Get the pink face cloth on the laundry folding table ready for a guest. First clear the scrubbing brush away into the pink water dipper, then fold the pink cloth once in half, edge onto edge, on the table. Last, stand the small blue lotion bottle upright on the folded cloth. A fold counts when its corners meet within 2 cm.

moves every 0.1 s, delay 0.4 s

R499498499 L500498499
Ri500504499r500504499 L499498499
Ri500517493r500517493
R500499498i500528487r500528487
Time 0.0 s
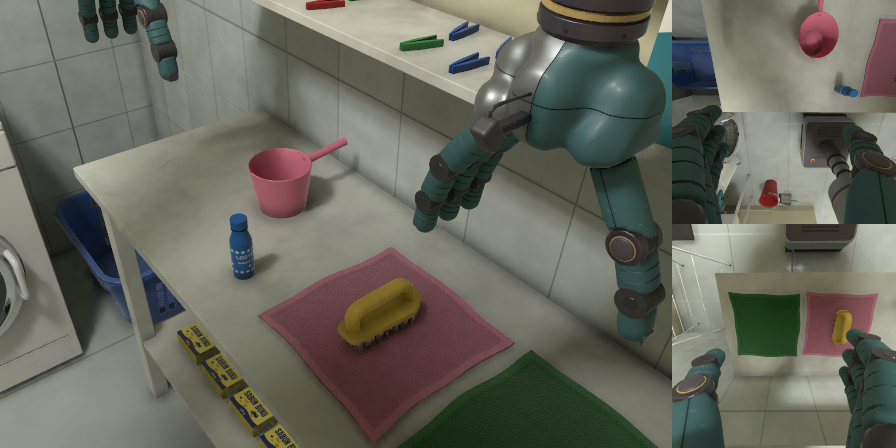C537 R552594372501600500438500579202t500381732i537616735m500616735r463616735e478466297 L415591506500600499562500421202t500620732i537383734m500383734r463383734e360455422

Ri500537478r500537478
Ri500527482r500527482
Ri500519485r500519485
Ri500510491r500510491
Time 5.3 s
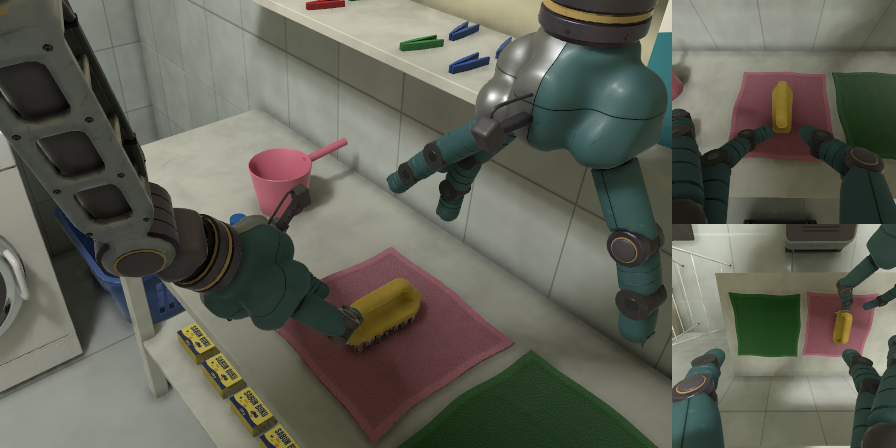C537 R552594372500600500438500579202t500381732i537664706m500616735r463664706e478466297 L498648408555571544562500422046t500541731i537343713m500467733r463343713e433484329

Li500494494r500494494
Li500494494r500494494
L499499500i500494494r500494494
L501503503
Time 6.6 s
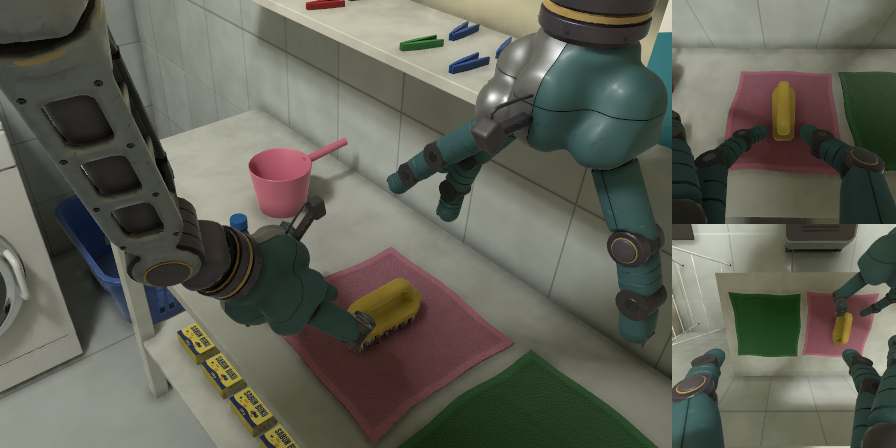C537 R552595372501600500438500579202t500381732i537664706m500616735r463664706e478466297 L504658414555571544562500422054t500543732i537336707m500460735r463336707e439495335

hold
hold
Lt500498500m500503500
Lt500495500m500505500
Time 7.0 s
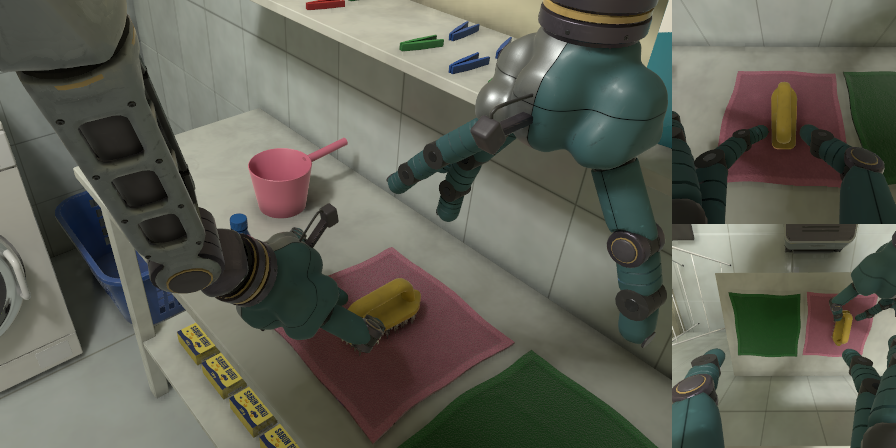C537 R552595372500600500438500579202t500381732i537664706m500616735r463664706e478466297 L507662417555571544562500422054t500543732i537336707m500460735r463336707e440498337

Lm500505500
Lt500495500m500505500
Lt500495500m500505500
Lm500505500
Lt500496500m500505500
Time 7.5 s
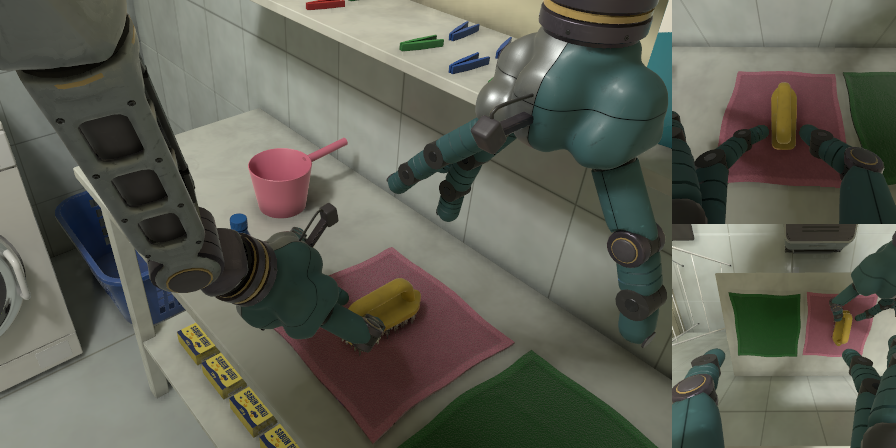C537 R552595372500600500438500579202t500381732i537664706m500616735r463664706e478466297 L507661417555571544562500422048t500540732i537336707m500463735r463336707e440497337

Lt500496500m500505500
Lt500496500m500505500
Lt500496500m500505500
Lt500496500m500505500
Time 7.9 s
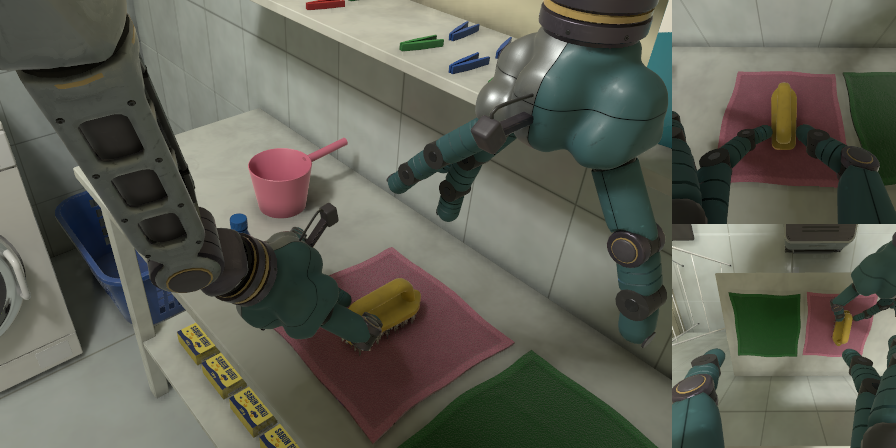C537 R552595372500600500438500579202t500381732i537664706m500616735r463664706e478466297 L507661417555571544562500422037t500535732i537336707m500469735r463336707e440497337

Lt500496500m500505500
Lt500496500m500505500
Lt500501500m500501499
Lt500492497i500503502m500514494r500503502
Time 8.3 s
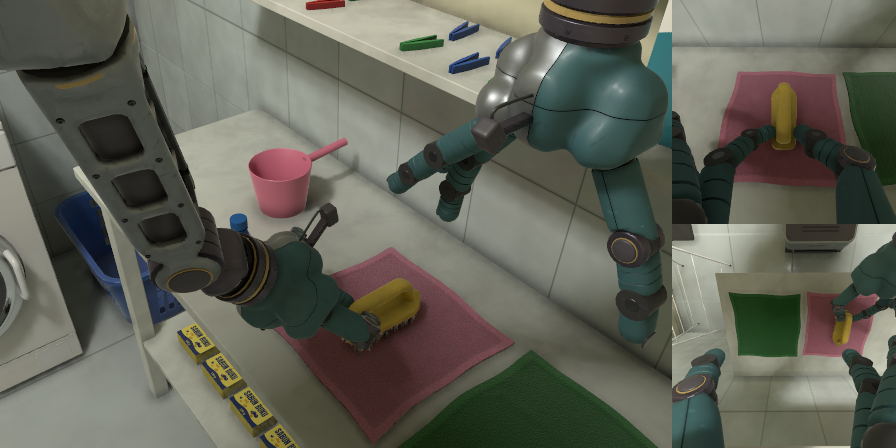C537 R552595372500600500438500579202t500381732i537664706m500616735r463664706e478466297 L507661417555571544562500422027t500530732i537336707m500475735r463336707e440497337

Lt500483493i500507506m500527488r500507506
Lt500476490i500510509m500535483r500510509
Li500510508m500534484r500510508
Li500510508r500510508
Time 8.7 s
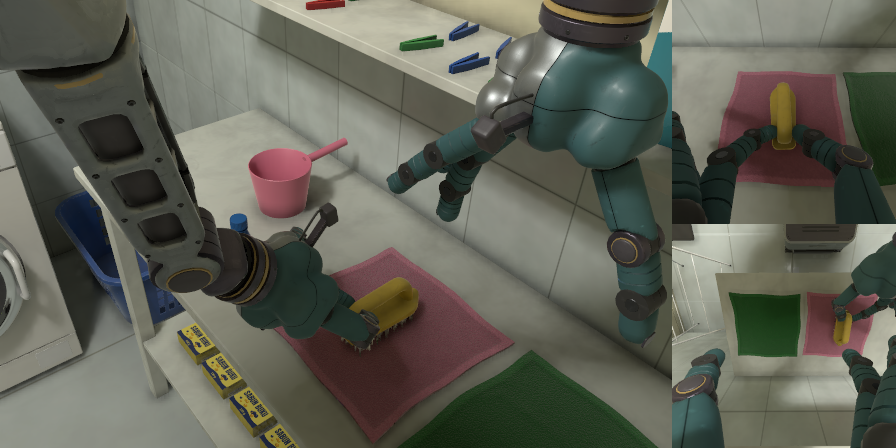C537 R552595372500600500438500579202t500381732i537664706m500616735r463664706e478466297 L507661417555571544562500422023t500529732i537336707m500477735r463336707e440497337

Li500510507r500510507
Li500511507r500511507
L499497500i500511507r500511507
L499491500i500511507r500511507
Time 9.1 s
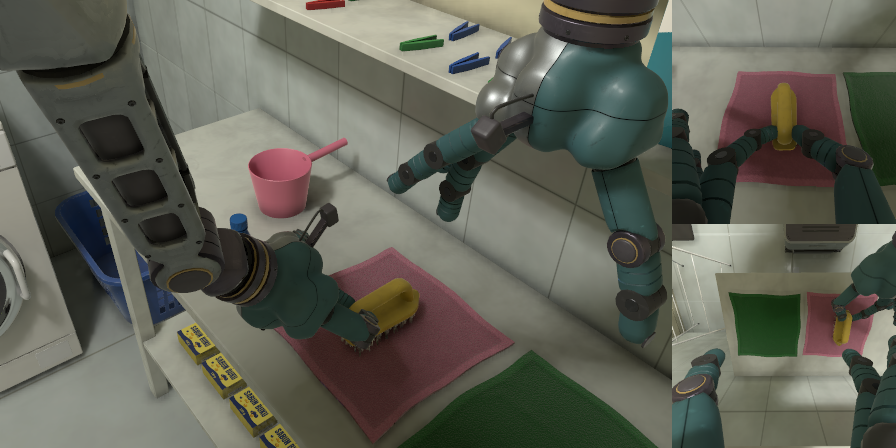C537 R552595372500600500438500579202t500381732i537664706m500616735r463664706e478466297 L507661417555571544562500422019t500527731i537347716m500479733r463347716e440498337

L498483500501500500500i500511506r500511506
L495470501503503502500e491481493
L491461503506507505500e486473490
L486462506511513509500i500505502r500505502e487478487
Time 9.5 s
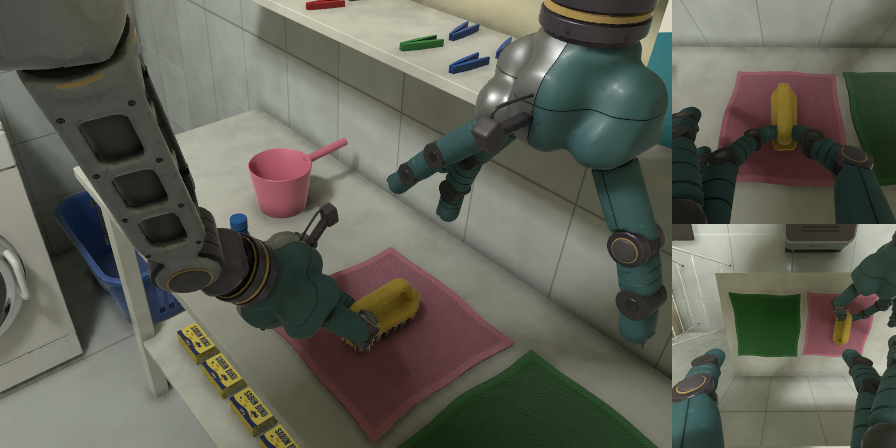C537 R552595372500600500438500579202t500381732i537664706m500616735r463664706e478466297 L507661417555571544562500422019t500527731i537360724m500479734r463360724e440496337

L480471509515518512500i500505502r500505502e491489482
L479476510518521512500
L479478510518521513500i500504501r500504501
L478479510519520513500
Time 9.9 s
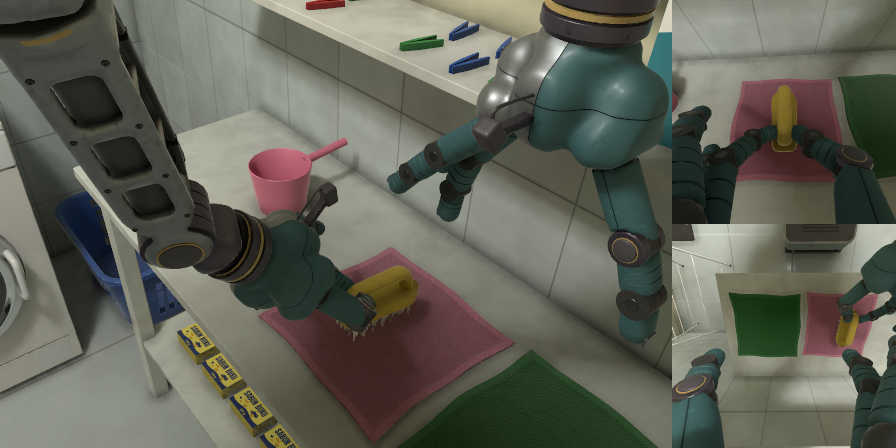C537 R552594372500600500438500579202t500381732i537664706m500616735r463664706e478466297 L505648417555571544556508417019t500527731i537369730m500479734r463369730e434486332

L478479511519520513500
L478479510519520513500e498508474
L478479511518520513500e499509476
L478480513518519513500e498503489
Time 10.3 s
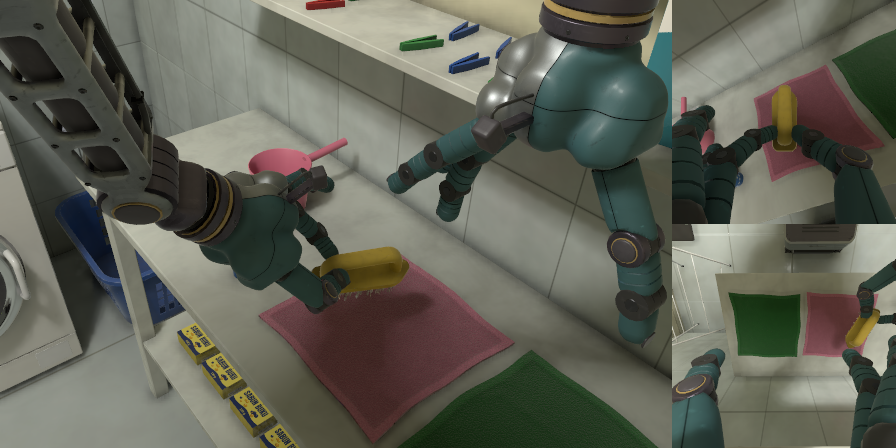C537 R552595372500600500438500579202t500381732i537664706m500616735r463664706e478466297 L496638421556570544522539411019t500526731i537375732m500479734r463375732e431483324

L480481517519519513500e500504494
L481483521518520513500e503505500
L482485524518520513500e506506506
L483486529518519513500
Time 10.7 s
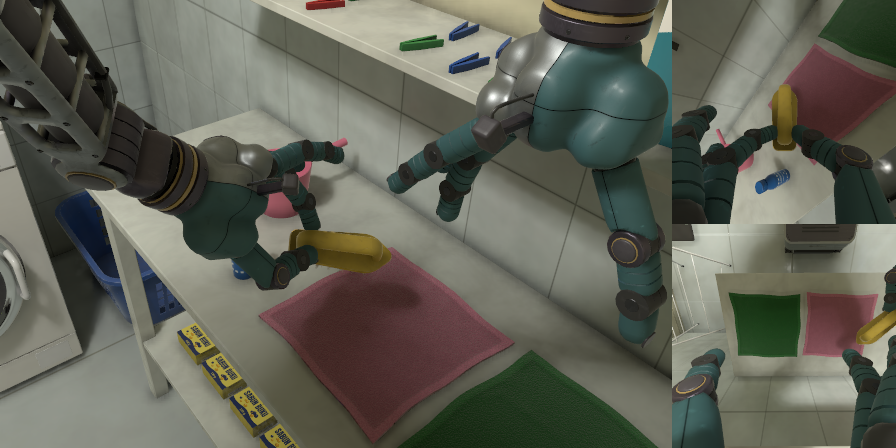C537 R552594372500600500438500579202t500381732i537664706m500616735r463664706e478466297 L487630426557569545484563424019t500526731i537376732m500479734r463376732e429483317

L484487533519519513500
L485489537519519512500e519533505
R499498500 L487490541519519512500e521538510
L488492547519519513500e523543517
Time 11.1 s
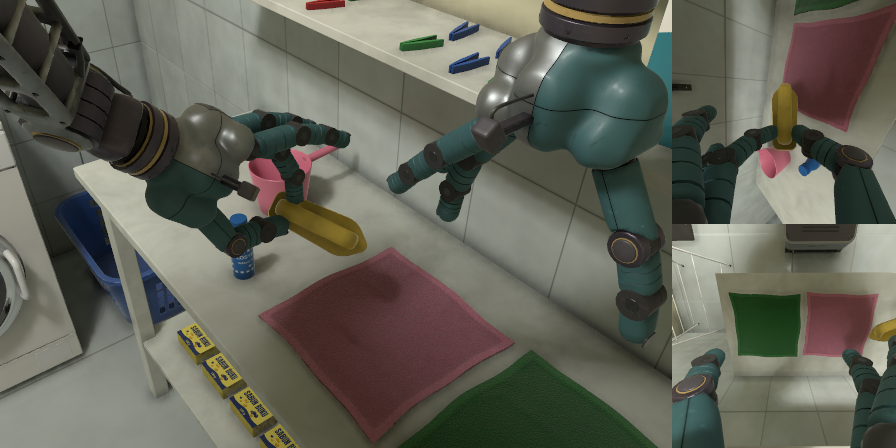C537 R552594372500600500438500579202t500381732i537664706m500616735r463664706e478466297 L479623435557568545450573454019t500526731i537376732m500479734r463376732e431485318

L489493550519519513500e523547523
L490494552519519512500e522549529
L490495553519518512500e519550534
L490495554519518511500e517551536
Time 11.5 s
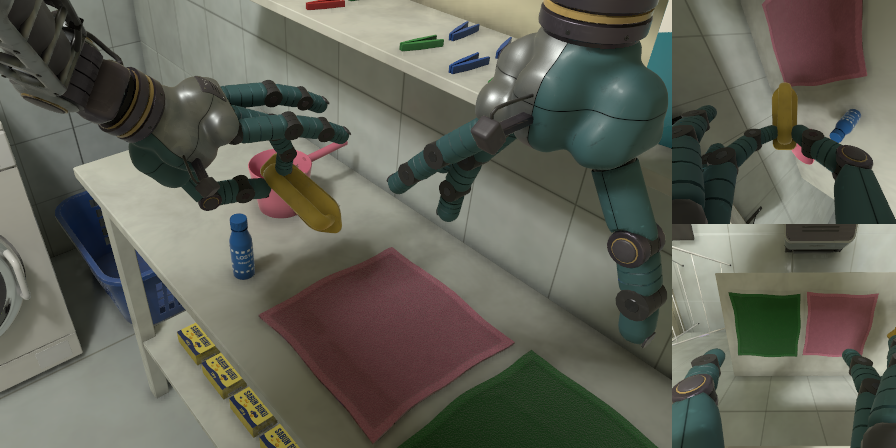C537 R552595372501600500438500579202t500381732i537664706m500616735r463664706e478466297 L474619452558567546426567494019t500526731i537376732m500479734r463376732e439498324

L490495554520519511500e513549540
L490495555520519512500e509547542
L490495554520518511500e505545543
L491495549518517510500e502542540
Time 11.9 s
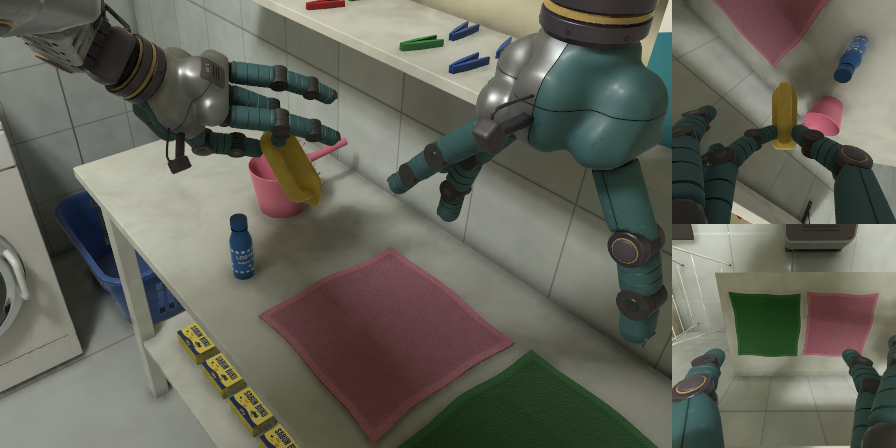C537 R552595372501600500438500579202t500381732i537664706m500616735r463664706e478466297 L470617475558567546419547535019t500526731i537376732m500479734r463376732e447517339

L492496542516514508500
L494496530512510505500
L495496518508505502500
L497496508505501500500
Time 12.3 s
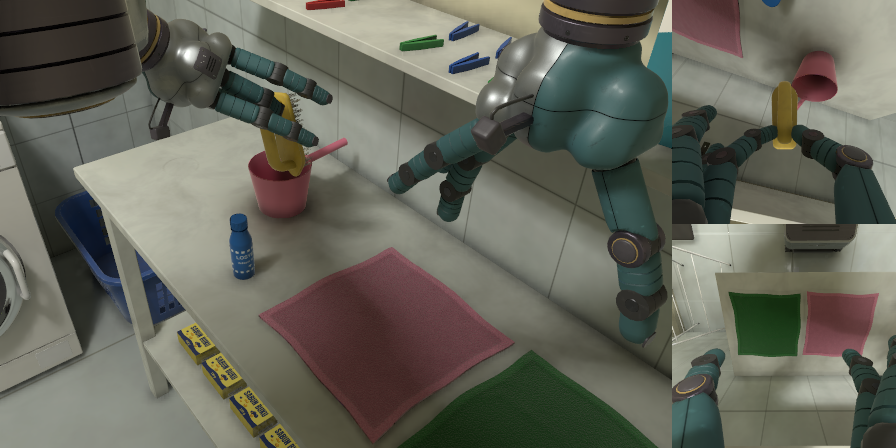C537 R552595372501600500438500579202t500381732i537664706m500616735r463664706e478466297 L467616498559567546429517568019t500526731i537376732m500479734r463376732e449535358

hold
L500498499501499499500
hold
L499499500
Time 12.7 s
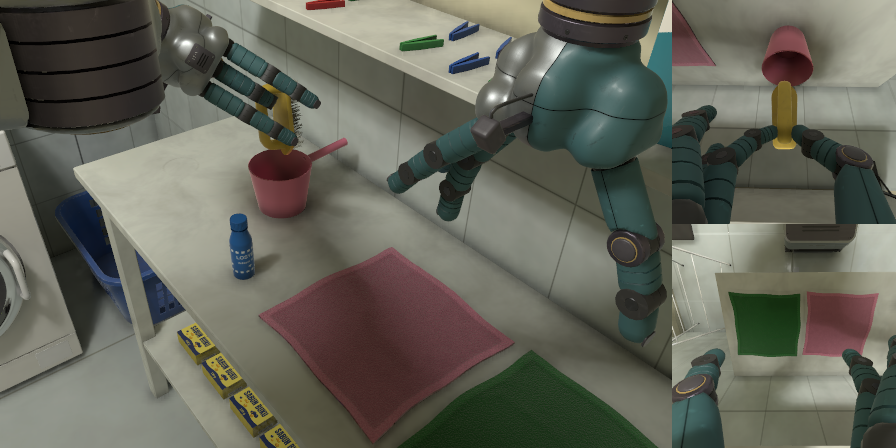C537 R552594372501600500438500579202t500381732i537664706m500616735r463664706e478466297 L465615510560565546439500579019t500526731i537376732m500479734r463376732e449541366

L497503501
L497510501e500512504
L497520502e499519505
L498528502e499520505
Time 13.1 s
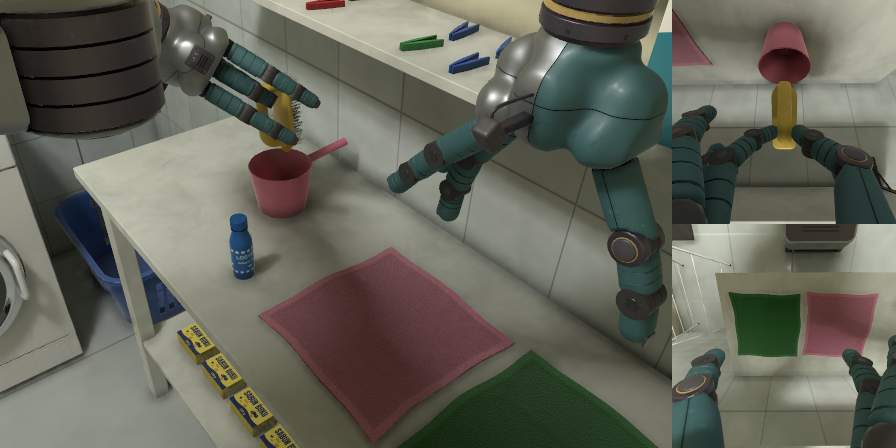C537 R552594372500600500438500579202t500381732i537664706m500616735r463664706e478466297 L465615510560565547439500579019t500526731i537376732m500479734r463376732e449541366

L498531501501500499500e499514505
L497533499e498504509
L498530500e498503509
L499527500e498511507
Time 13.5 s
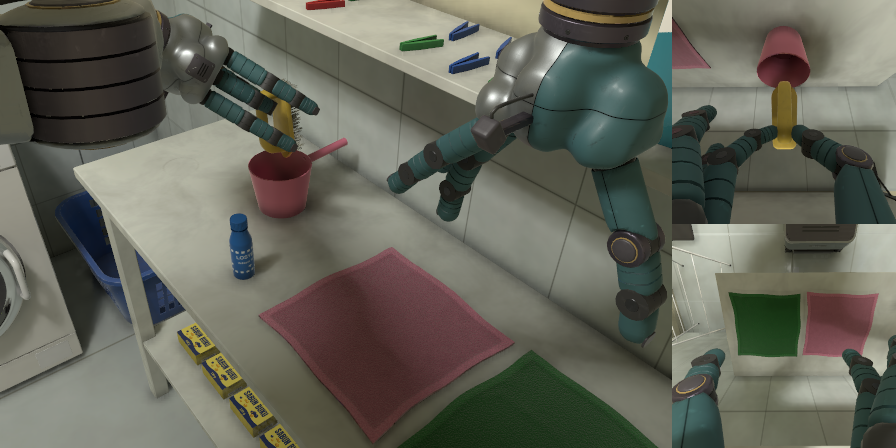C537 R552595372500600500438500579202t500381732i537664706m500616735r463664706e478466297 L464620511560565547439500579019t500526731i537376732m500479734r463376732e448545367

L498525498
L498516499e499502505
L498511499e499493507
L498507500e499492507
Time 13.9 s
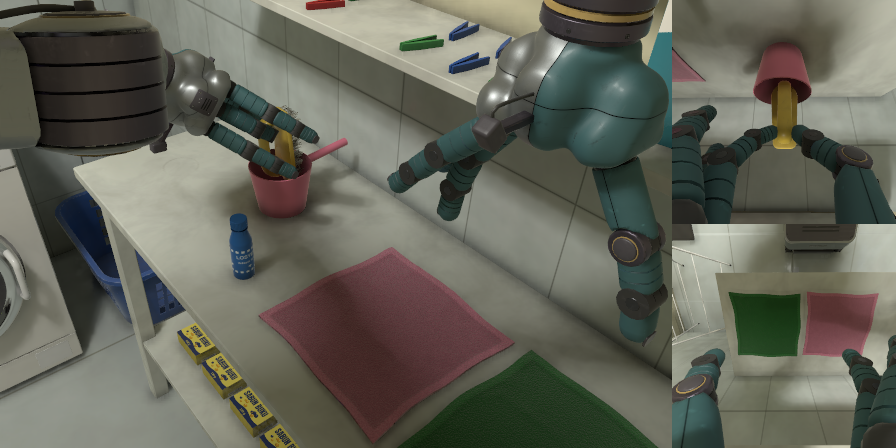C537 R552594372501600500438500579202t500381732i537664706m500616735r463664706e478466297 L464637512561564547439500579019t500526731i537376732m500479734r463376732e448550370

hold
L499499499
hold
hold
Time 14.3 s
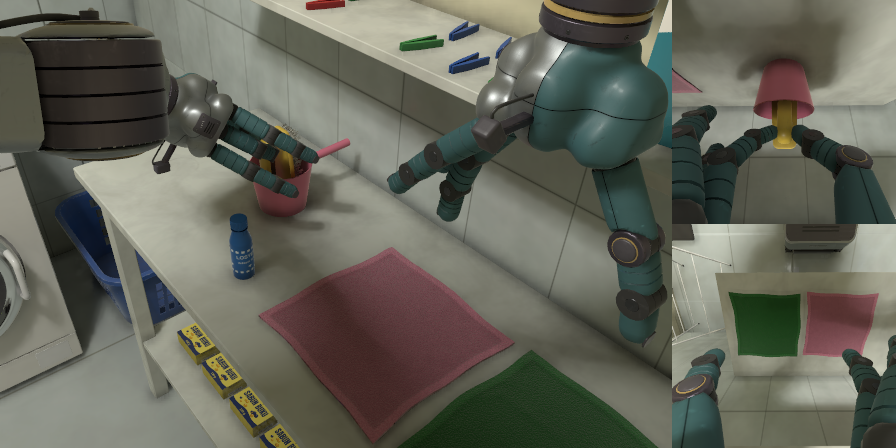C537 R552594372500600500438500579202t500381732i537664706m500616735r463664706e478466297 L464644511561564548439499579019t500526731i537376732m500479734r463376732e447549373

hold
hold
hold
hold
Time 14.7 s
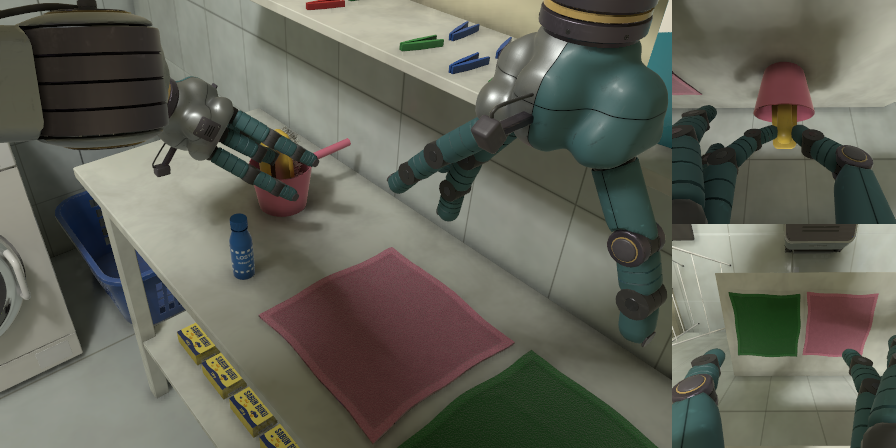C537 R552594372500600500438500579202t500381732i537664706m500616735r463664706e478466297 L464645511561564547439500579019t500526731i537376732m500479734r463376732e447548373

L499498499
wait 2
L499498500
Lt500489496m500518493
Lt500501500m500501500
Lm500499500
Lt500502500m500499500
Lt500502500m500499500
Lt500503500i500497499m500498499r500497499
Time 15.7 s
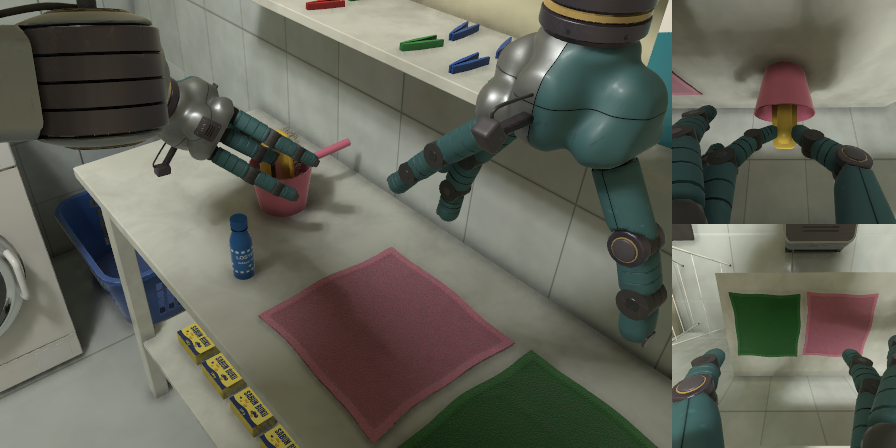C537 R552595372500600500438500579202t500381732i537664706m500616735r463664706e478466297 L464645511560564547439500579020t500527731i537376732m500478734r463376732e447548373

Lt500510500i500483491m500489499r500483491
Lt500515501i500478488m500484500r500478488
Lt500517501i500478487m500481501r500478487
Lt500511501i500482488r500482488
Lt500506500i500486490r500486490
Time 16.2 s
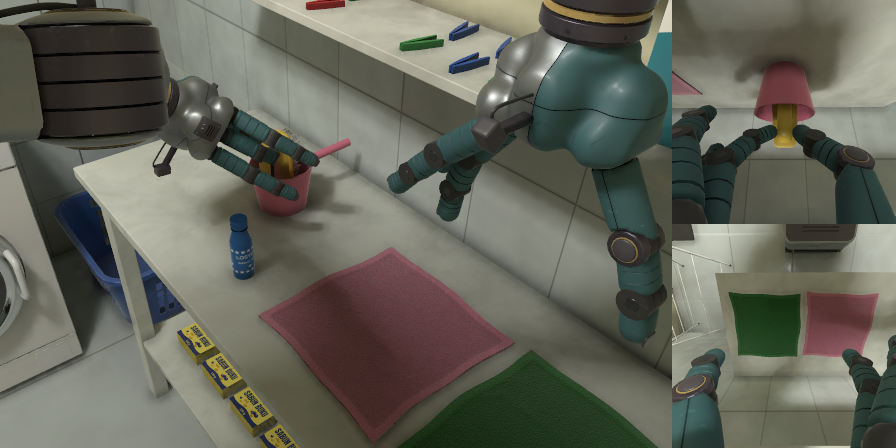C537 R552594372500600500438500579202t500381732i537664706m500616735r463664706e478466297 L464645511561564547439500579026t500530731i537376732m500476734r463376732e447548373

Li500489492r500489492
Li500492494r500492494
Li500493495r500493495
hold
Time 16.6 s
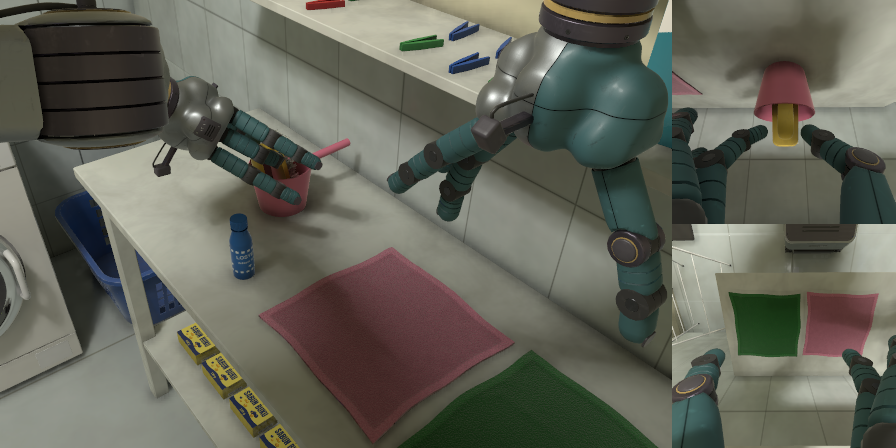C537 R552595372500600500438500579202t500381732i537664706m500616735r463664706e478466297 L464645511561564547439500579062t500546732i537348716m500456735r463348716e447548373

hold
R498501500500502500500t500506500m500495500 L496494497m500501500
R496504500500504500500t500511500m500489500 L491487493t500494499i500502502m500509498r500502502
R494509500501507500500t500511500m500489500 L483476487t500498500i500501500m500502500r500501500
